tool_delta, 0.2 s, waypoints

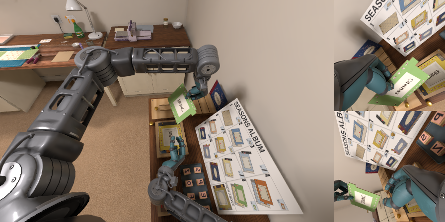R 43 560 237, -6 -23 97, 72 67 20, 21, tips 15 29 125, 24 65 125, 6 65 125, -10 41 66. L 102 461 406, -59 80 14, -81 -56 -18, 0, tips 15 -40 123, 22 -51 125, 7 -50 125, -10 -42 56. Base. Head 48 55. Camera 685, 0 82 58, 100 0 0

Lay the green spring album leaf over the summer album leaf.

R500500500500500500501t500500500i500500500m500500500r500500500 L533511506490502501500t504468483i497516492m498516491r500500501 B500500500
